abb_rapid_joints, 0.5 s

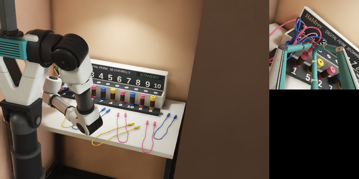R joints 19 7 -61 89 -54 -62 165, 645 65 138, 97 -1 -23, 1 -100 10, 5, tips 0 -16 198, 3 5 196, -4 4 198. Torso joints 494. Base. Camera -886 -646 864, 88 19 -43, 25 -97 8
MoveAbsJ [18.6,7.2,-61.0,88.7,-54.2,-62.0,164.8], vmax, fine, tool0;
g_MoveTo 5.4;
Set_thumb [0.0,-15.6,197.6];
Set_index [3.3,4.8,196.1];
Set_middle [-4.1,4.1,197.7];
Set_torso [493.8];
Set_base [0.0,0.0,0.0];

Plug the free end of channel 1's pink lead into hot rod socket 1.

MoveAbsJ [15.9,5.4,-57.7,85.7,-58.5,-58.0,165.9], vmax, fine, tool0;
g_MoveTo 20.7;
Set_thumb [0.0,6.9,189.6];
Set_index [-18.9,-11.3,183.7];
Set_middle [22.1,-12.7,183.1];
Set_base [-0.1,0.0,0.0];
